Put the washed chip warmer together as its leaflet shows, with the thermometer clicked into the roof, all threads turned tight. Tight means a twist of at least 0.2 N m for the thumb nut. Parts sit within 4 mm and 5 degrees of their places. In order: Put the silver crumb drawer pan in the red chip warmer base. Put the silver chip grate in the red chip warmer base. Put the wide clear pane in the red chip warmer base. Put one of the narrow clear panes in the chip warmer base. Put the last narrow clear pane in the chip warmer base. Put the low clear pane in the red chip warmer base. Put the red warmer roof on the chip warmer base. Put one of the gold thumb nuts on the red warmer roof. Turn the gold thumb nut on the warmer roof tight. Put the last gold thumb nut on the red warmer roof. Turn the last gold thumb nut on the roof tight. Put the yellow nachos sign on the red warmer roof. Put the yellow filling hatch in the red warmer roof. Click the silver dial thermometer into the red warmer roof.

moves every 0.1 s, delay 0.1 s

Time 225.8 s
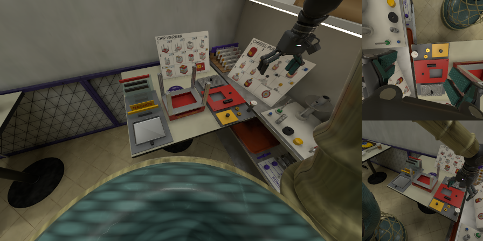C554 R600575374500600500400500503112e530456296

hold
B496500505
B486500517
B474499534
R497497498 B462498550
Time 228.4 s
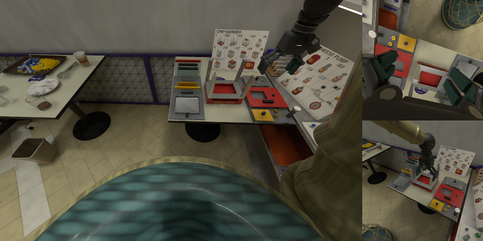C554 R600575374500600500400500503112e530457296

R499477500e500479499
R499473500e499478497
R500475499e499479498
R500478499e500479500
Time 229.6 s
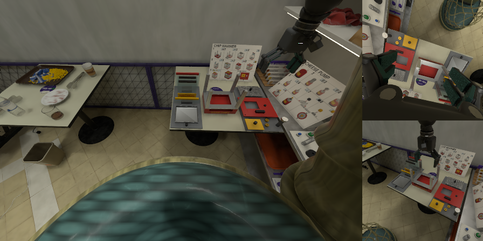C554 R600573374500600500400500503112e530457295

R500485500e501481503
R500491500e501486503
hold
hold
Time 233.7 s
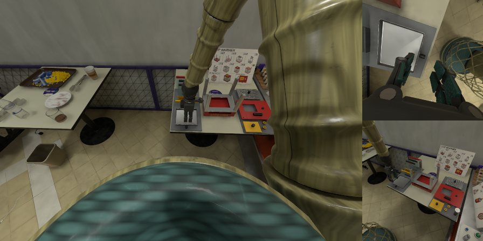C554 R508662375500600499495499400050e528491338

R500516499
R500504499
hold
hold
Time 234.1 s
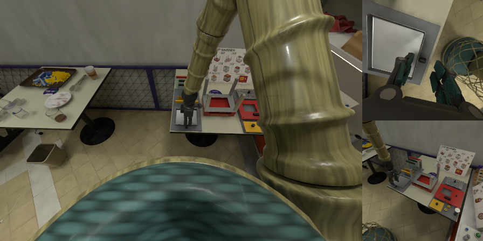C554 R508666375500600500495500400050e526494341

hold
R498514501
R496527501
R496532501
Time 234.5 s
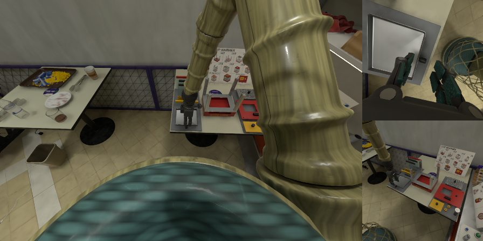C554 R508670375500600500495500400050e524499344

R498529501
R500521500501500500500
R500513499
R499506500
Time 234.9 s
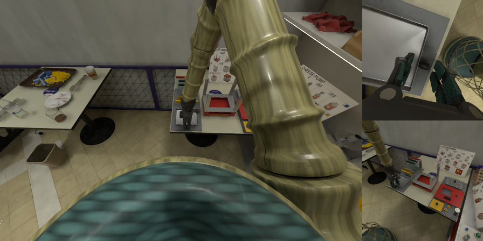C554 R507681375500600500495500400050e521507348

hold
hold
R501500499500500500460
R501500499500500500460
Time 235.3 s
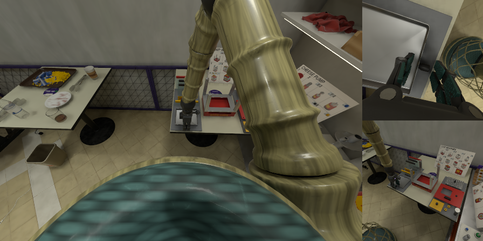C554 R507682375500600500495500400050e521508348

R500500500500500500460
R500499500500500500466
hold
hold
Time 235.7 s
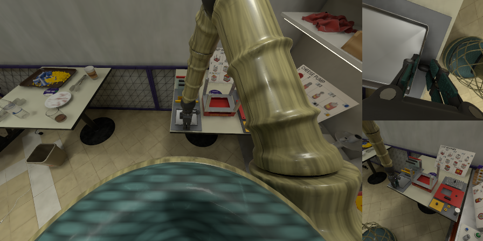C554 R507682375500600500495500400028e521508348

hold
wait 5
R501487493
R504477483
R509477468
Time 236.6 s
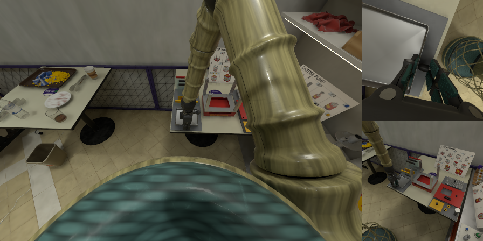C554 R508677372500600500495500400028e522503345

R516483456
R527487458
R539490467500500499500
R548494481
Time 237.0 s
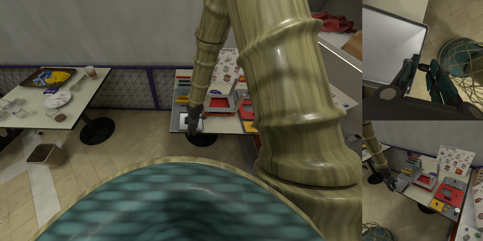C554 R521671354500600500495500400028e524494340

R554496492
R555497497
R555498497
R555497497
